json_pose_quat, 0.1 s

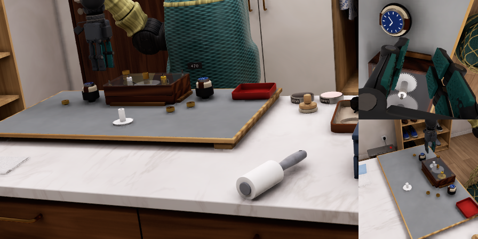R 648 -206 149, 1 0 -100, -97 26 -1, 38. Camera 2530 615 540, -91 -28 -29, -25 96 -13
{"arm": {"position": [0.648, -0.206, 0.149], "rotation": [0.003, -0.608, 0.794, -0.003], "gripper": 0.038}}

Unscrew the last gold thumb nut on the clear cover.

{"arm": {"position": [0.633, -0.175, 0.152], "rotation": [0.002, -0.457, 0.889, -0.004]}}
